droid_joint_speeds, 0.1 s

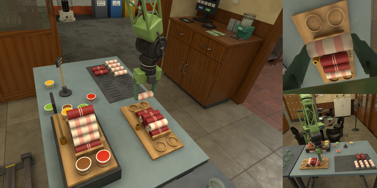R joints 8 48 108 0 24 -69, 828 -109 107, 0 0 -100, 87 -48 0, 77. Torso joints 736. Base. Camera 255 -402 595, 70 38 -60, 53 -84 9

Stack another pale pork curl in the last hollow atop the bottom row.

[0.18, -0.01, 0.15, 0.01, -0.15, -0.18, 0.28, 0.000, 0.000, 0.000, 0.00]
